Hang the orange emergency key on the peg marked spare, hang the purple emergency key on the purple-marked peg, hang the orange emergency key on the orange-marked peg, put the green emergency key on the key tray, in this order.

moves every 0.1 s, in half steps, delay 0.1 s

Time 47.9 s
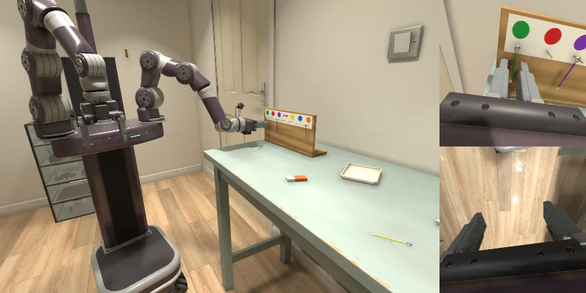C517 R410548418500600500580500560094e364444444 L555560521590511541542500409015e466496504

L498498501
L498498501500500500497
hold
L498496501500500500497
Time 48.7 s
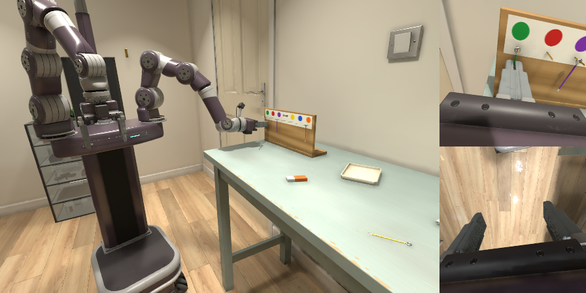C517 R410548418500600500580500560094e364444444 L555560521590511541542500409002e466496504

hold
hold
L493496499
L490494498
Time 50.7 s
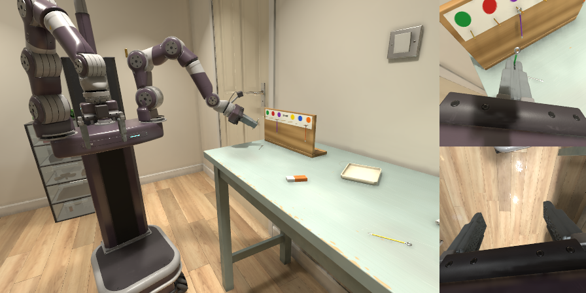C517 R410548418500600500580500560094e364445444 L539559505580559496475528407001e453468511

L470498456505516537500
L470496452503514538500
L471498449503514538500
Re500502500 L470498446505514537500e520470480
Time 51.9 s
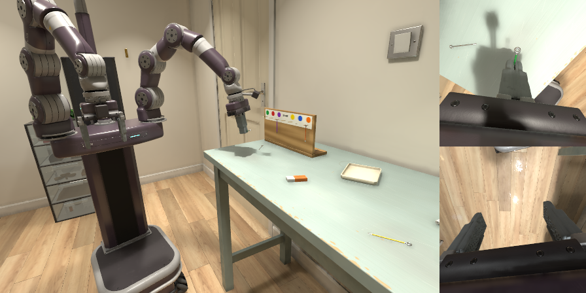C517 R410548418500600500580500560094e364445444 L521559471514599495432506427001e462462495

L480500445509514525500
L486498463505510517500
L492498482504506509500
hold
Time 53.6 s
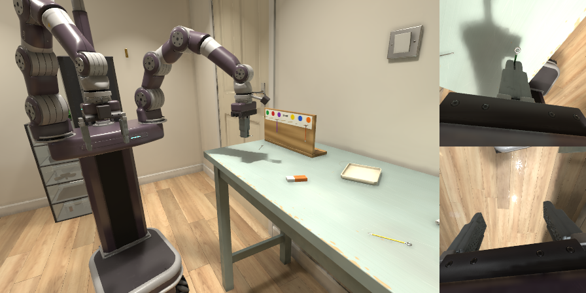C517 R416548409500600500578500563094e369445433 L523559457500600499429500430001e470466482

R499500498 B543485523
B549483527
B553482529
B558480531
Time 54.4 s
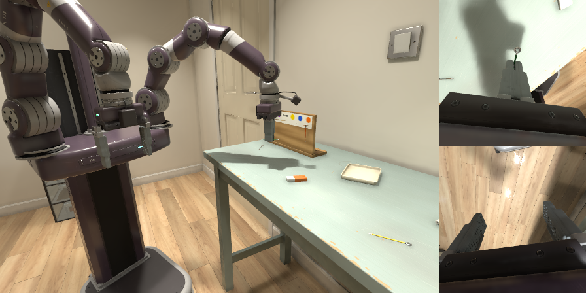C517 R448548372500600500566500575094e398445388 L546560438500600500442500419001e488466454

B572477539
B573476539
B573476539
B572476539
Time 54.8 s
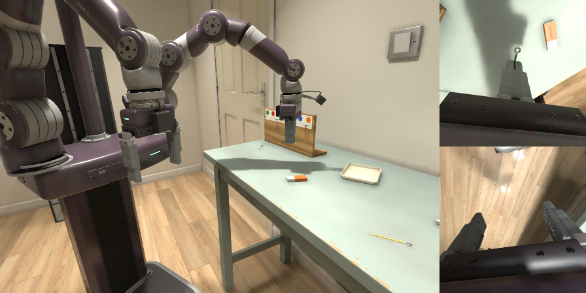C517 R473548352500600500557500582094e421445362 L562560429500600500452500413001e503466438

B571476538
B569477537
B566478536
B565479535
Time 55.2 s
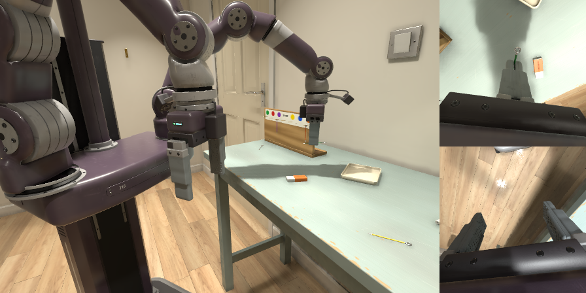C517 R498548335500600500547500588094e446445340 L578559421500600500461500408001e519466424

B561479533
B557481531
B552482528
B547484525
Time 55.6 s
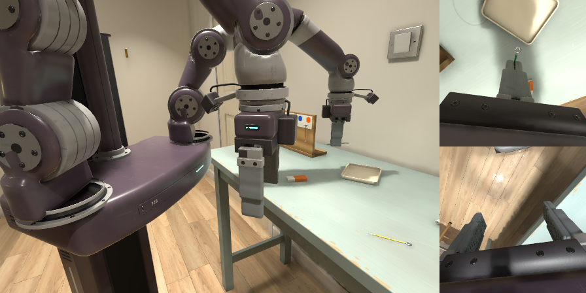C517 R521548323500600500539500592094e468445323 L593560416500600500470500405001e533466414

B542485523
B536487520
B530489516
B524492513
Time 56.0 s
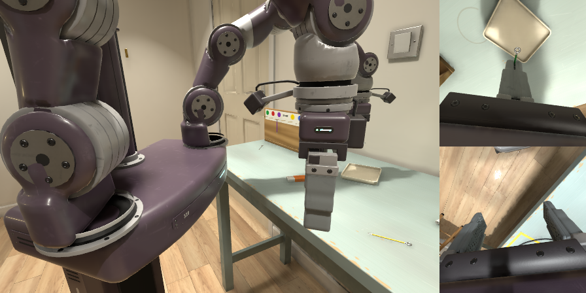C517 R536548317500600500534500594094e483445314 L602560414500600500476500403001e543466408

B518494510
B511496506
hold
hold
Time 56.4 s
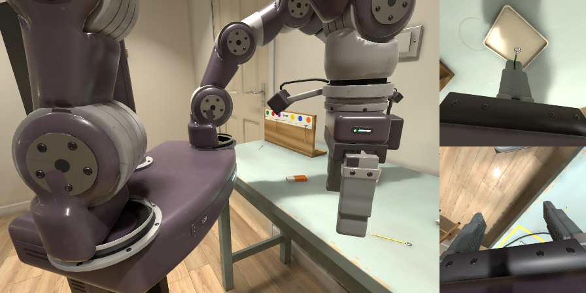C517 R541548315500600500532500595094e488445311 L606560413500600500478500403001e546466406

hold
hold
hold
L501508497
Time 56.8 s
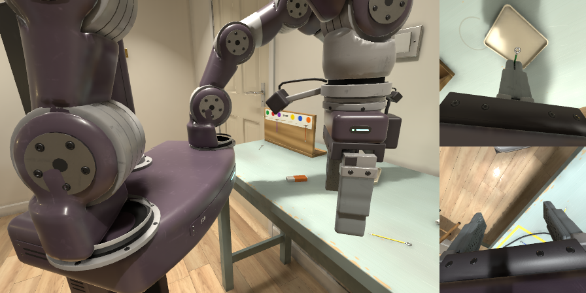C517 R541548315500600500532500595094e488445311 L605560413500600500477500403001e547466406

L503520497
L508542494
L514560492
L511572491
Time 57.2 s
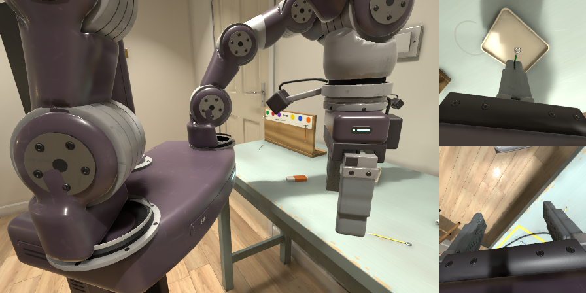C517 R541548315500600500532500595094e488445311 L607568412500600500477500403001e551471406

L508570492
L503556497
L501538497
L497526499
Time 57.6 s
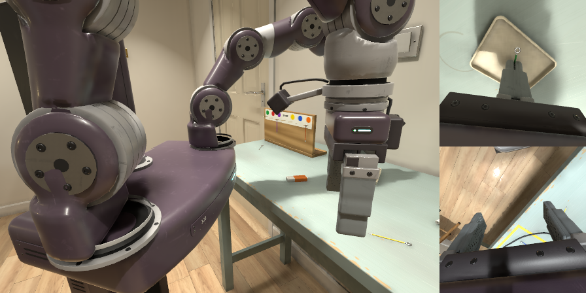C517 R541548315500600500532500595094e488445311 L609580412500600500477499403001e556479406

L497516499
hold
hold
hold
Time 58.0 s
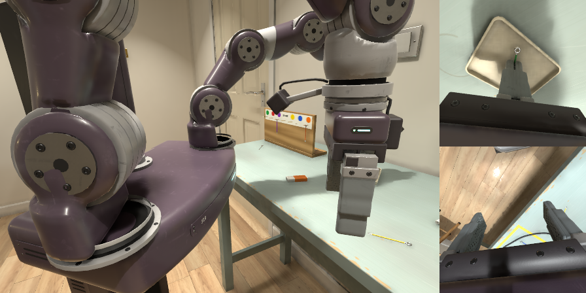C517 R541548315500600500532500595094e488445311 L609583412500600500478500403001e556480406

L497498499500500500515
hold
hold
hold
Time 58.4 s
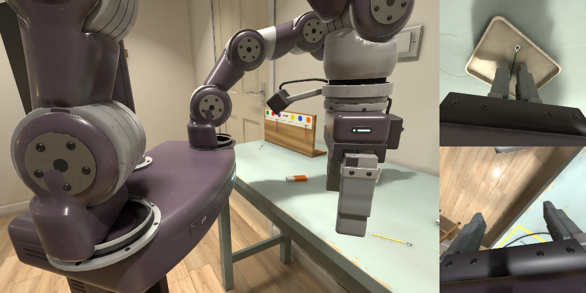C517 R541548315500600500532500595094e488445311 L609583412500600500477500403016e557480406

L499492498
L499482498
L496464500500500500510
L491444500
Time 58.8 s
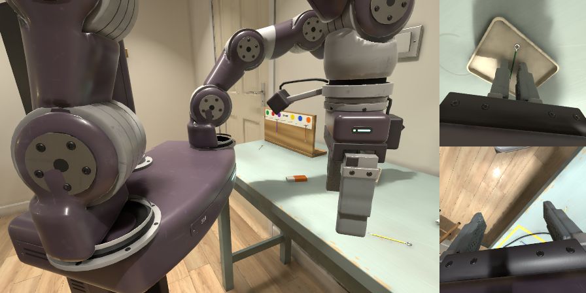C517 R541548315500600500532500595094e488445311 L609579412500600500477499403021e555478406

L488430499500500500523
L485426496
L485436496500500500506
L488454497
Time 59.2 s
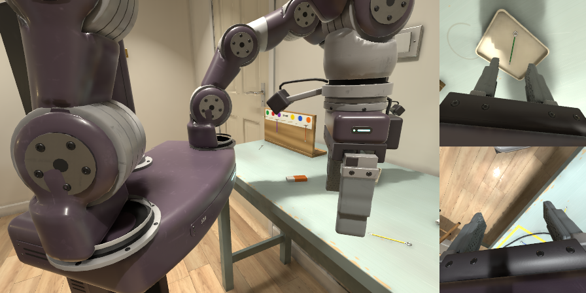C517 R541548315500600500532500595094e488445311 L606566411501600500477500403050e549469405

L491474500
hold
hold
hold
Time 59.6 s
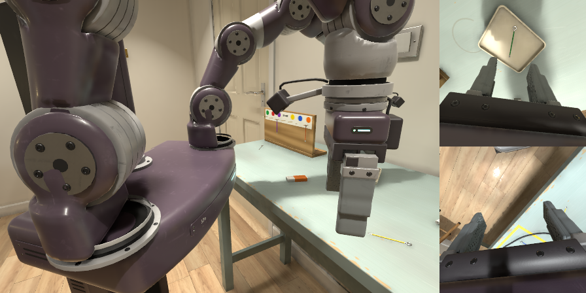C517 R541548315500600500532500595094e488445311 L605563411500600499477499403050e548467405

hold
hold
hold
hold
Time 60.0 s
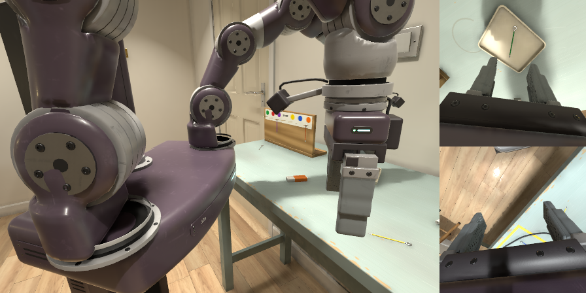C517 R541548315500600500532500595094e488445311 L605563411500600499477499403050e548467405

hold
hold
hold
hold
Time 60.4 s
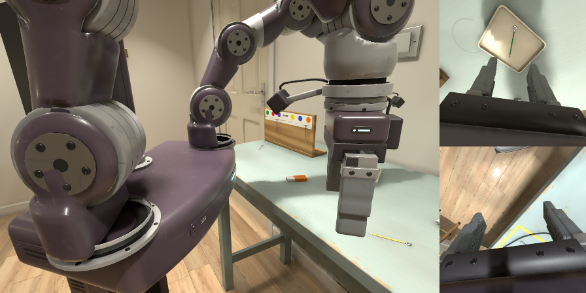C517 R541548315500600500532500595094e488445311 L605563411500600499477499403050e548467405

done
